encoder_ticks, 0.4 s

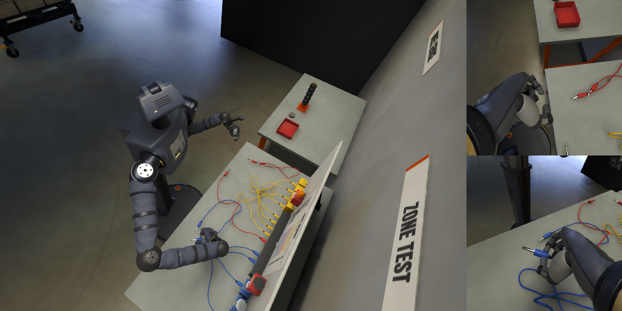R joints 68 61 -95 92 113 -82 -77, 360 -318 83, -35 -25 -90, -36 93 -12, 3, tips 18 34 106, 18 58 108, 6 45 62, -11 42 56, -22 42 51. L joints -14 13 28 138 16 -103 86, 364 374 138, 44 -42 -79, -9 -90 43, 14, tips 17 -27 107, 17 -67 108, 6 -44 74, -10 -40 66, -21 -39 59. Torso joints 814. Base. Camera 482 -579 1311, -8 57 -82, 95 29 11
2821,2738,962,3092,3333,1110,1168,3,18,34,106,18,58,108,6,45,62,-11,42,56,-22,42,51,1884,2197,2369,3622,2231,880,3029,14,17,-27,107,17,-67,108,6,-44,74,-10,-40,66,-21,-39,59,814,0,0,2048

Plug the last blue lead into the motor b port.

2829,2891,987,3143,3380,1202,1366,0,19,43,101,21,47,102,7,44,63,-11,43,55,-22,42,51,1885,2198,2368,3622,2230,879,3029,14,17,-26,106,17,-67,108,6,-44,74,-10,-40,66,-21,-39,59,813,0,0,2048
